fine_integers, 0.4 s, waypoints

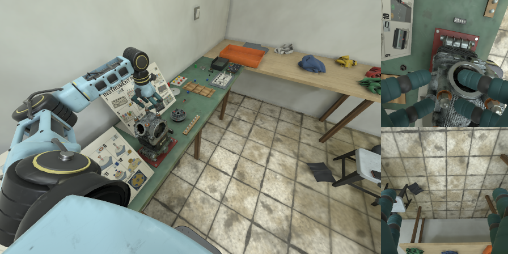R 419 -340 1137, 34 0 -94, 0 100 0, 112, tips 19 -66 131, 19 66 131, -19 66 131, -19 -66 131. L 449 468 1028, -1 0 -100, 19 -98 -1, 25, tips 19 21 109, 19 -21 109, -19 -19 109, -19 19 109. Base. Head 31 49. Camera 120 41 1464, 56 34 -75, 52 -85 0
41924,-33996,113737,19,27967,38,11170,1858,-6602,13109,1857,6599,13110,-1857,6597,13110,-1857,-6598,13110,44907,46845,102783,-31230,-2944,135,2545,1855,2072,10927,1857,-2093,10912,-1857,-1860,10881,-1857,1867,10864,0,0,0,5483,8502

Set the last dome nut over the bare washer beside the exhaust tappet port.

41890,-34002,113749,18,27958,35,11170,1858,-6583,13116,1857,6567,13123,-1857,6567,13123,-1857,-6567,13123,44879,46861,105989,-31230,-2945,134,2261,1855,1931,10923,1857,-1934,10898,-1857,-1921,10876,-1857,1817,10863,-1,8,0,5479,8502
